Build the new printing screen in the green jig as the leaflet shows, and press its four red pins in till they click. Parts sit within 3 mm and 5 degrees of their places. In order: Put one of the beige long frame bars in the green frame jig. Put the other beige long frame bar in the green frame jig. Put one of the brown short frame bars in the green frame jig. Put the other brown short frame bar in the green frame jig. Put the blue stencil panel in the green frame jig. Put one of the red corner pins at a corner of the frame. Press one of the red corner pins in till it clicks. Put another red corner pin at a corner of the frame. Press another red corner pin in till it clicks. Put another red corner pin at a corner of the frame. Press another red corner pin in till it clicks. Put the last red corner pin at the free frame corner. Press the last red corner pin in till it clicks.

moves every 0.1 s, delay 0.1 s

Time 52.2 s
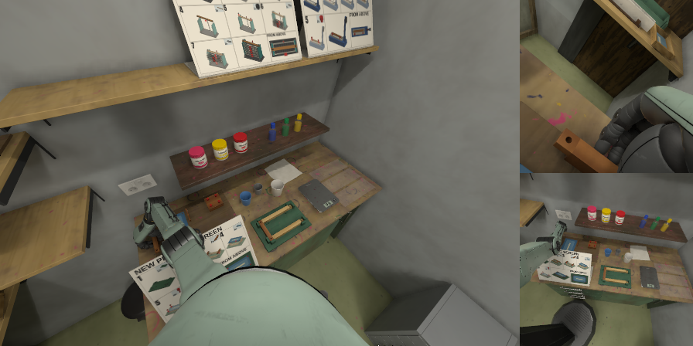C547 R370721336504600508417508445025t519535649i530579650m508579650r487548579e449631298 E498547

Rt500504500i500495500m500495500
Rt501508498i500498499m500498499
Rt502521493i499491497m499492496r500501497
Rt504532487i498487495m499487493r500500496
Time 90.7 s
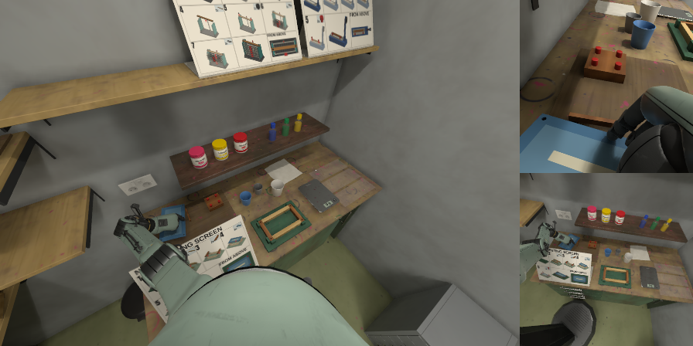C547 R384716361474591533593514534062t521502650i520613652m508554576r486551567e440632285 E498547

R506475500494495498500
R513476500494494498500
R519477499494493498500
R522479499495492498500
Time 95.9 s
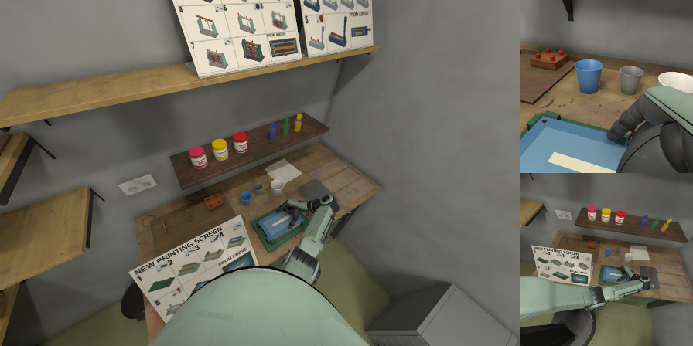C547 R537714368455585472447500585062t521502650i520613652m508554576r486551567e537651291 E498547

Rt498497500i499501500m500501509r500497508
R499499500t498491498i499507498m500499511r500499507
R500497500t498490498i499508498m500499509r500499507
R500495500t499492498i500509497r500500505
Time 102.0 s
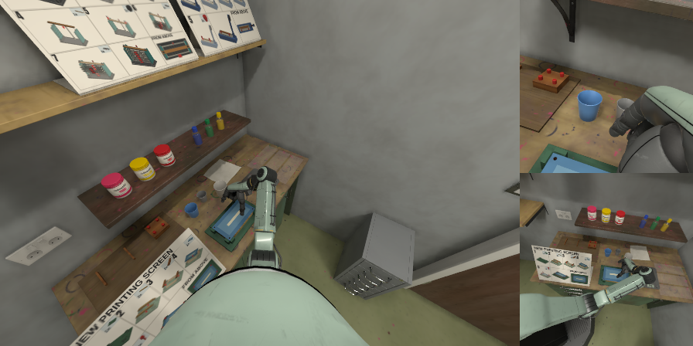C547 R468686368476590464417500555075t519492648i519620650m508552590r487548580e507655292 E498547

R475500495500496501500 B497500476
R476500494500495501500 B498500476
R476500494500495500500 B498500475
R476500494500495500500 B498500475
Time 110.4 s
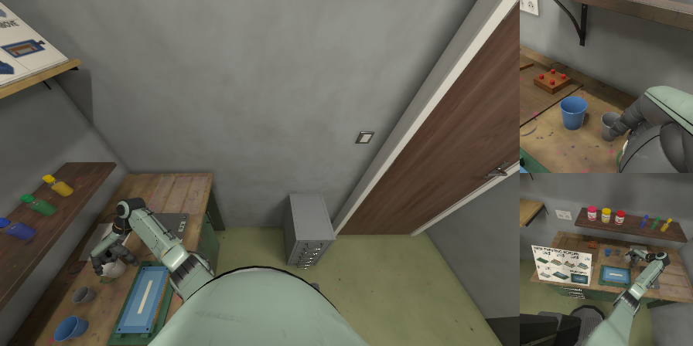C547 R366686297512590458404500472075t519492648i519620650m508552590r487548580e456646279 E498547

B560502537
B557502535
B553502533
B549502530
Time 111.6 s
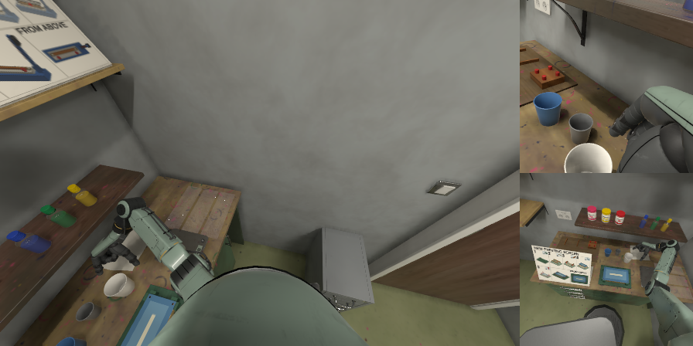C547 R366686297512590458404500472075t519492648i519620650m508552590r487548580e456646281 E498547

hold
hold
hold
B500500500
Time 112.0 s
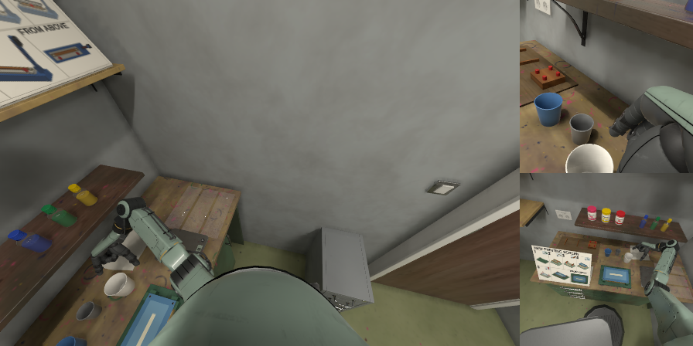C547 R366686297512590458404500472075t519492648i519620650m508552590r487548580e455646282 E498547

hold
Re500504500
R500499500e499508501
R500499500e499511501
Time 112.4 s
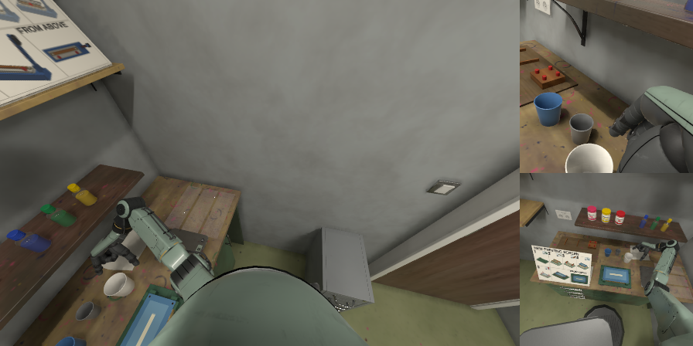C547 R366684297512590458404500472075t519492648i519620650m508552590r487548580e455645282 E498547

Re498513501
R500499500e498514502
Re497515503
Re497516503
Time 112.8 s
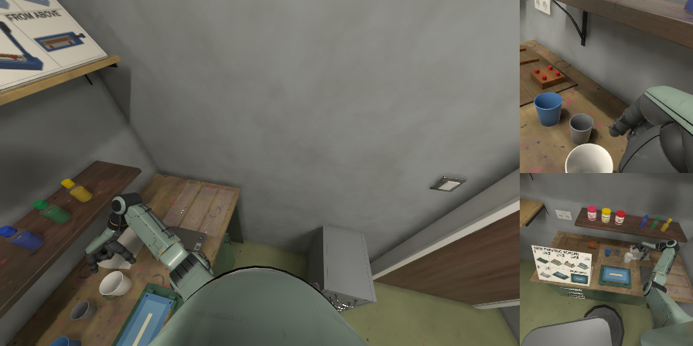C547 R366679297512590458404500472075t519492648i519620650m508552590r487548580e455645282 E498547

Re496516503
Re496516503
Re496516503
Re496515503
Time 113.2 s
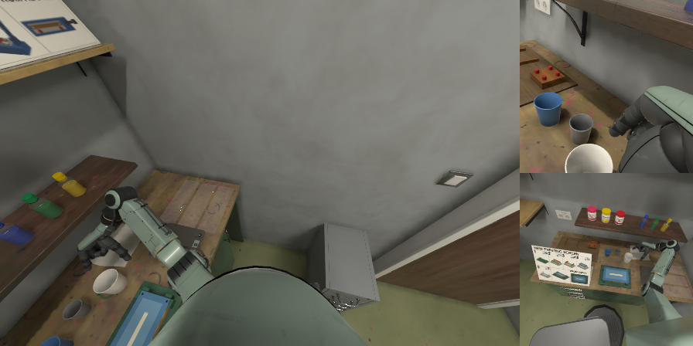C547 R366669297511590458404500473075t519492648i519620650m508552590r487548580e453642284 E498547

R500500500e496512503
Re497510503
Re498507502
hold
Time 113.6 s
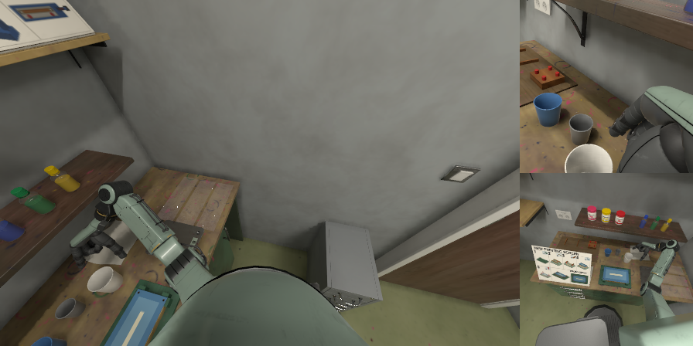C547 R366662297511590458404499472075t519492648i519620650m508552590r487548580e452641285 E498547

Re499503501
hold
hold
R500500500
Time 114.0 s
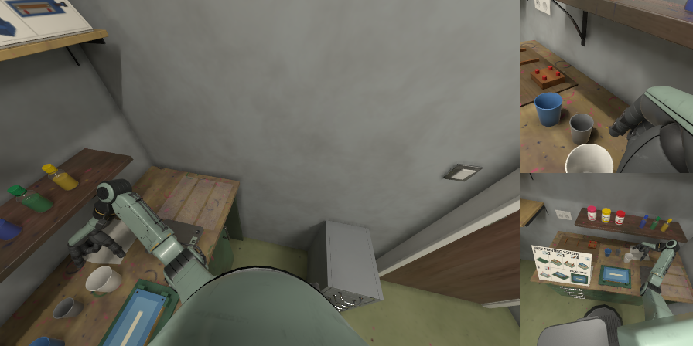C547 R366660297512590458404500472075t519492648i519620650m508552590r487548580e451641285 E498547

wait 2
E507500
E527501
E555503
E587505
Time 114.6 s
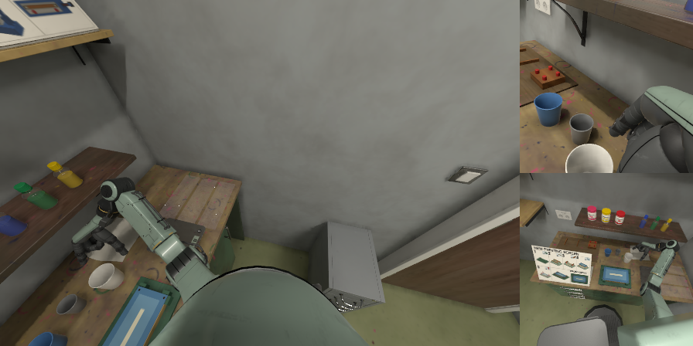C547 R369660302510590458403500476075t519492648i519620650m508552590r487548580e453641287 E500547

E615506
E637507
E652508
E659509
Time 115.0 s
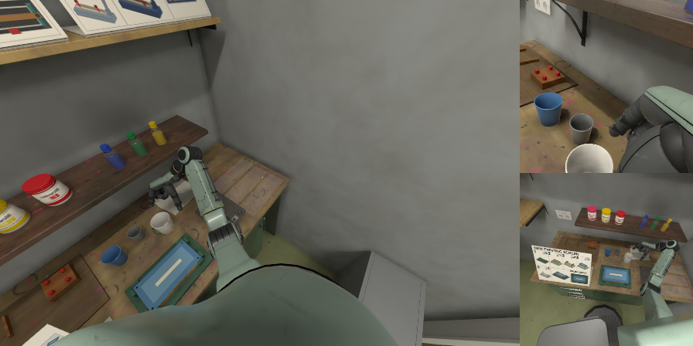C548 R413660355491590458402500520075t519492648i519620650m508552590r487548580e483641305 E526548

E656509
E645508
E625507
E598505
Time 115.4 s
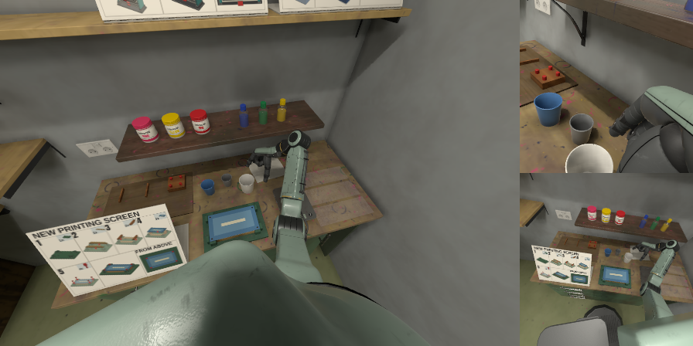C550 R512659387466590473437500578075t519492648i519620650m508552590r487548580e534640304 E565551

E566503
hold
hold
hold
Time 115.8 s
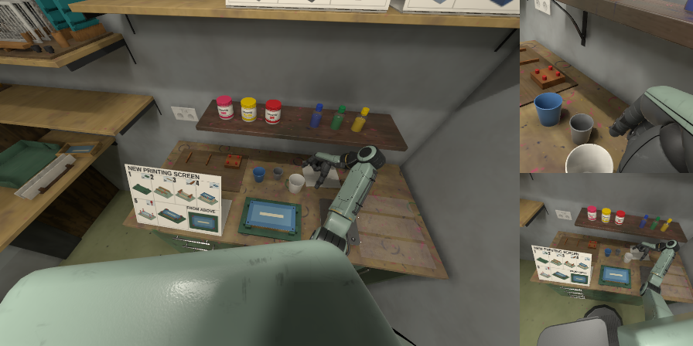C551 R565659376459590486467500595075t519492648i519620650m508552590r487548580e557640290 E585552

hold
hold
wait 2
R490503504501502499500t500504500i500499500
R478506509502505499500t500508500i500495500
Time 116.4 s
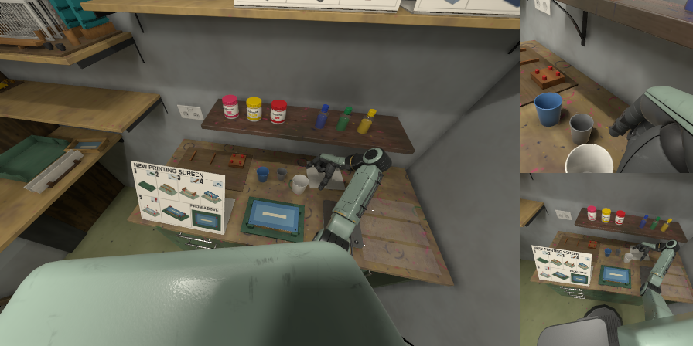C551 R567659375459590487469500595075t519492648i519620650m508552590r487548580e558640289 E586552

R465508515504508498500t500510500i500492500
R456508520505511497500t500511500i500491499
R452509522504512498500t500511500i500490500
R453509524503512499500t500511500i500490500
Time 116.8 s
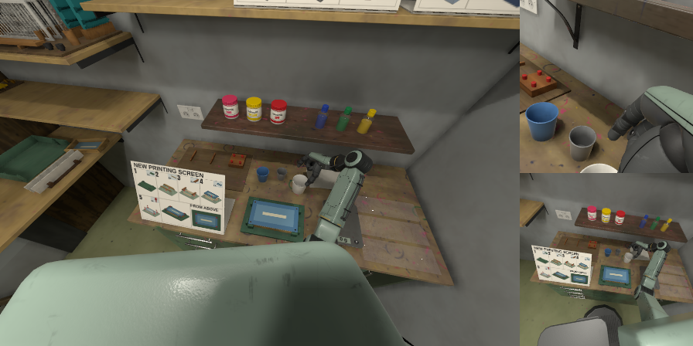C551 R553662381460592496480496598060t520502649i519611650m508552590r487548580e548647286 E586552

R454509525502511500500t500511500i500489500
R454509525502511500500t500511500i500489500
R453510525501511500500t500510500i500489500
R453509525500511501500t500509500i500489500
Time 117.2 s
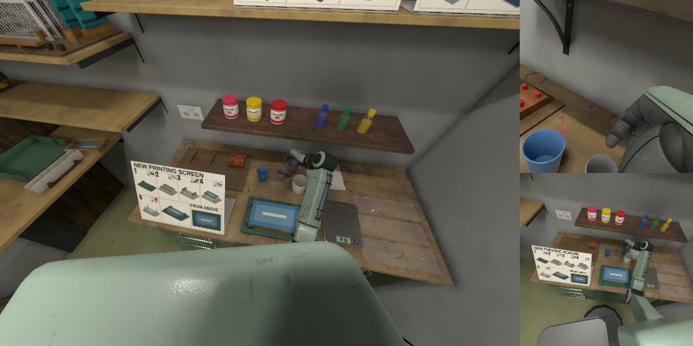C551 R533666392461592505497493600040t519516649i519598650m508552590r487548580e535651284 E586552

R454509525500511502500t500509500i500489500
R454510526499511502500t500509500i501489500
R455511526498510502500t500509500
R454511526498510502500t500508500i500494500
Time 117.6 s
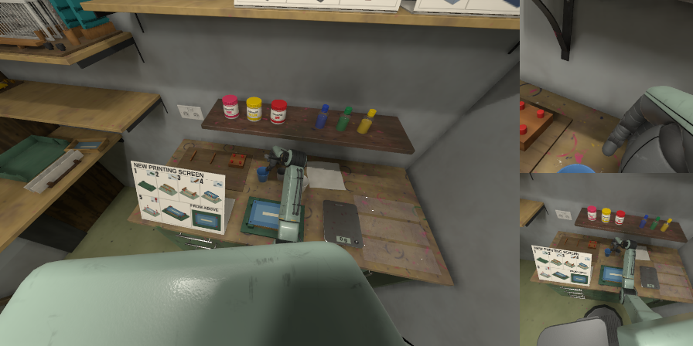C551 R512670403461591510514495599023t519527649i520585650m508552590r487548580e525651287 E586552

R454512526498510503500t500503500i500496500
R454512526498510503500t500499500i500499500
R455514525497510504500t500505499i501493499m500500499r500500499
R457515524497509504500t500501500i500499500m500501500r500501500
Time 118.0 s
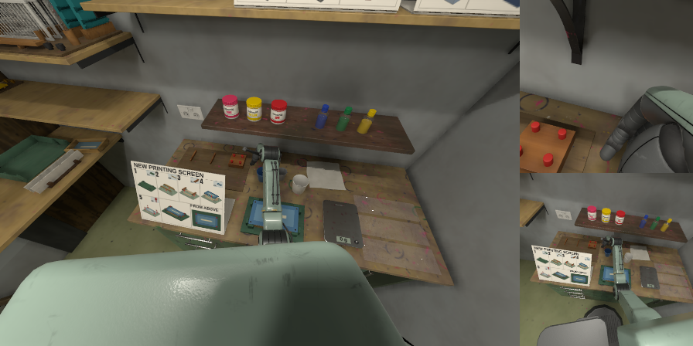C551 R492676414458590512528500596014t519533649i520579650m508552590r487548580e515646294 E586552

R466515520498508503500t500503499i500496499
R477514514499507503500t500499500i500502500m500500501r500500501
R489509507499505502500i500501500
hold
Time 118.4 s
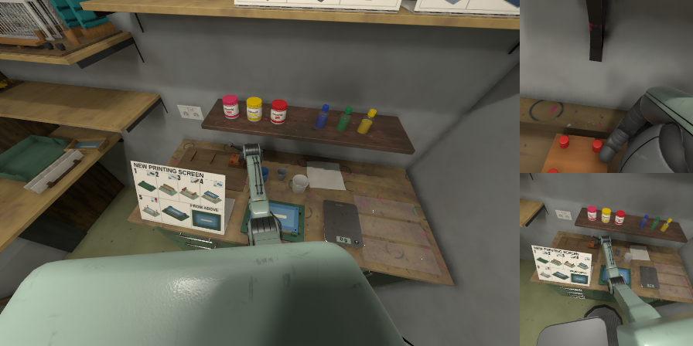C551 R476682423455588513539506592010t520535648i521576650m508553590r487549580e508640301 E586552

hold
hold
R499507499
R499514499
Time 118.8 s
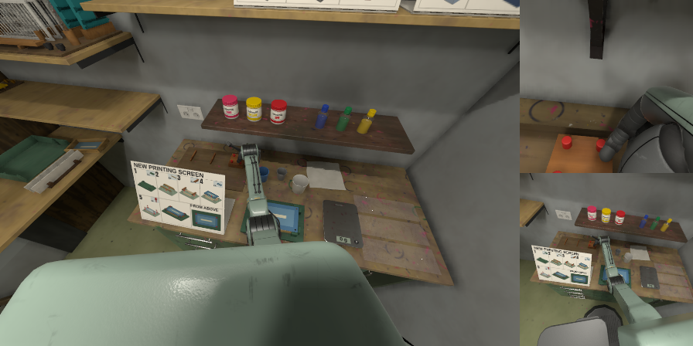C551 R475683423455588514541507591011t519534648i521577650m508552590r487548580e507639302 E586552

R500514499
R500509500
R500505500501500500500
hold
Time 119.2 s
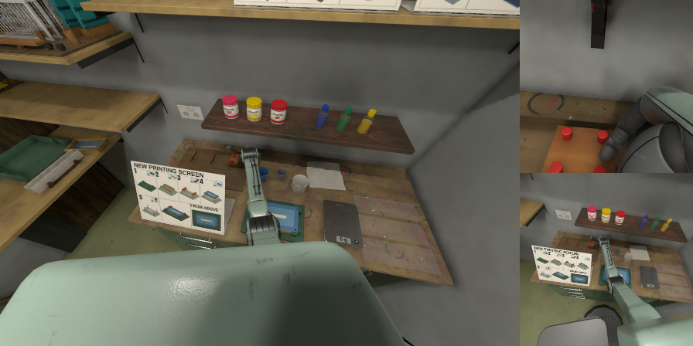C551 R475688423455588514541507591011t519534648i521577650m508552590r487548580e507639301 E586552

hold
Rt500501500i500499500
Rt500504500i500496500
hold
Ri500496500
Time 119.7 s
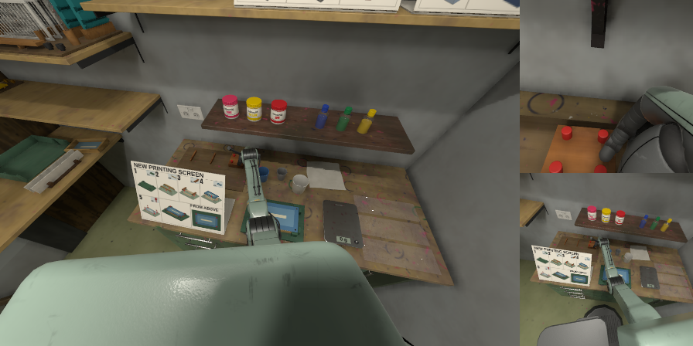C551 R475689423455588514541506591010t520535648i521576650m508552590r487548580e507640301 E586552

Rt500503500i501496500
Ri501496500
Rt500503500i501496500
Rt500499500i499500500
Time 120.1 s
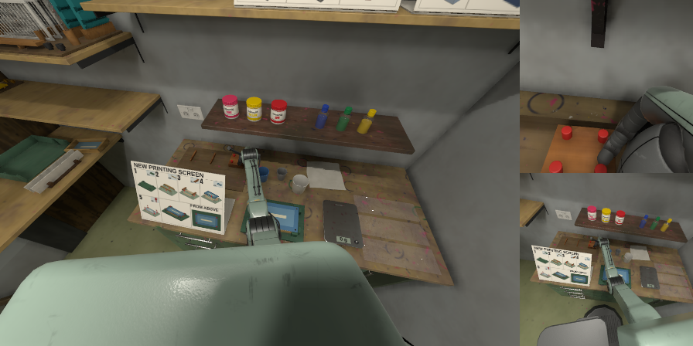C551 R475689423455588514541506591003t520539648i522571650m508552590r487548580e507640301 E586552

Rt500504499i500495498m500500498r500500498
Rt501510497i502490496m500499496r500500496
R500499500t501515496i502486495
R500496500m500500496r500500496
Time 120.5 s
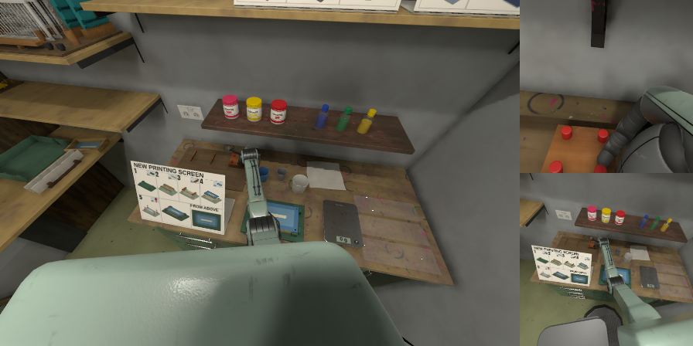C551 R475689423455588514541506591002t520539648i522570650m508552589r487548579e507640301 E586552

R500491500m500500496r500500497
R500485500m500500496r500500497
R501482498500499500500m500500496r500500497
R504483488500498499500m500500496r500501497
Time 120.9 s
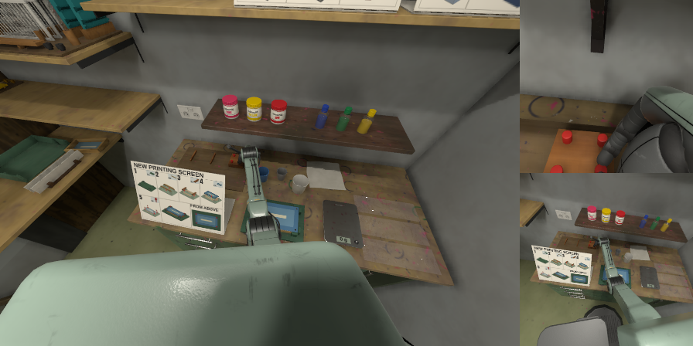C551 R475685423455588514541506591000t519541648i522569649m508552583r487548574e507640301 E586552

R508487476500498498500
R513492464499498498500t502513496m500500496r500501497
R516495456499497499500
R517497451500497499500m500501497r500501497
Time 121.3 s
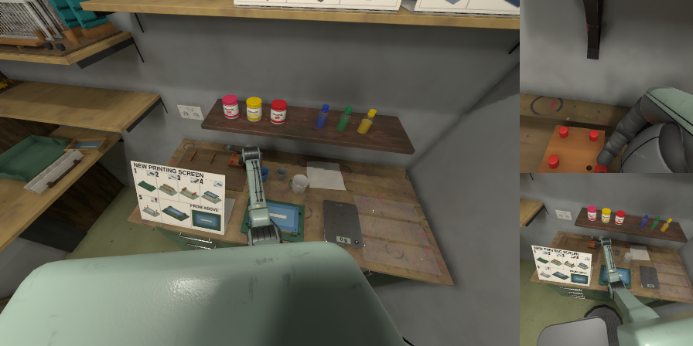C551 R479679414457589513539505592000t519541648i522569649m508552579r487550571e509646293 E586552

R518498448500497499500
R518499447499497500500
R518498447499497500500m500501499r500501499
R519498447499497500500
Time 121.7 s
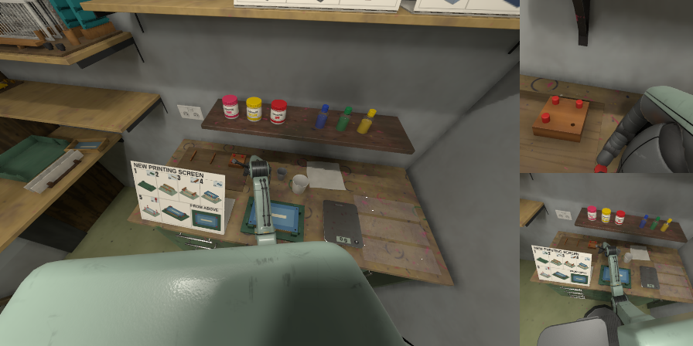C551 R486678394457590513536504593001t519541648i522569649m508553576r487550568e514657274 E586552

R519498448499497501500
R517498451498497502500
R516499456498497502500
R513503465499497502500
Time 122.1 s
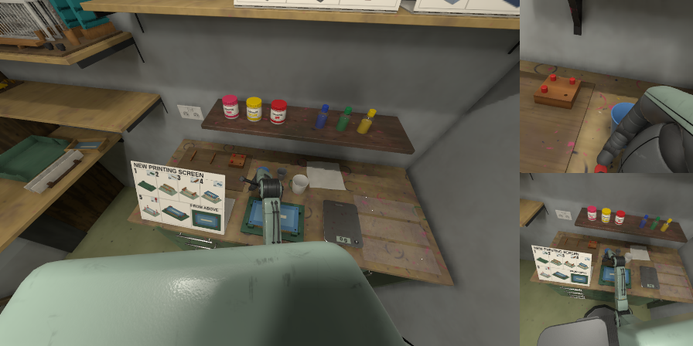C551 R495676369456589511532504595001t519541648i522569649m508554576r486551567e518664256 E586552

R509506474499497502500
R505505485
hold
R500501499
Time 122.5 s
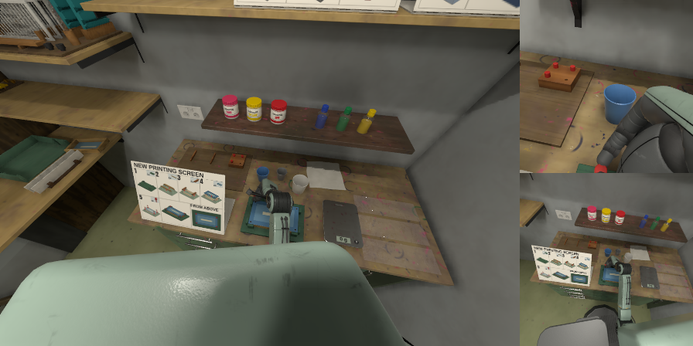C551 R499678357453588509529506596001t519541648i522569649m508554576r486551567e519665245 E586552

hold
R500500500
hold
R500501500
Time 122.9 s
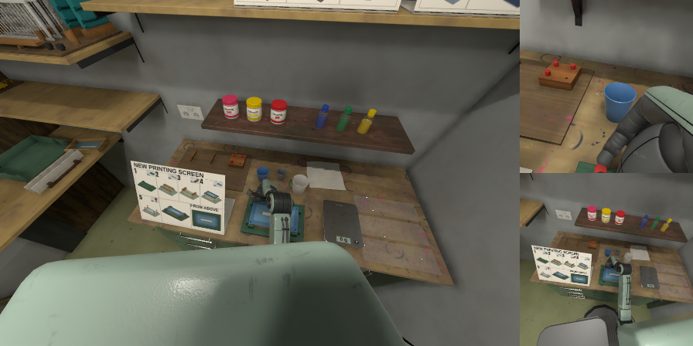C551 R500678357453588508529506596001t519541648i522569649m508554576r486551567e519665245 E586552

R501504500
R501507500
R501508500501499500500
R501508500
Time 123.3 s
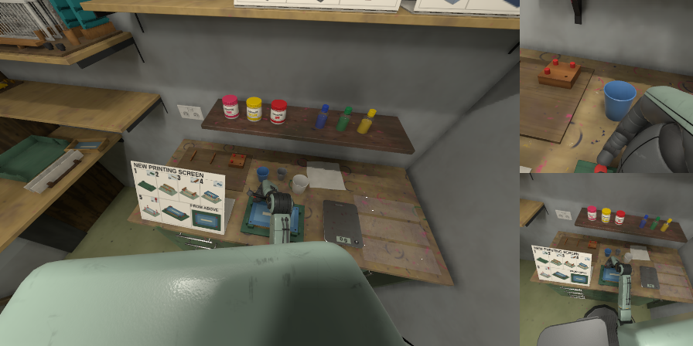C551 R500680357453588508529506596001t519541648i522569649m508554576r486551567e519665244 E586552

R500508500
R500508500
R500508500
R500508499
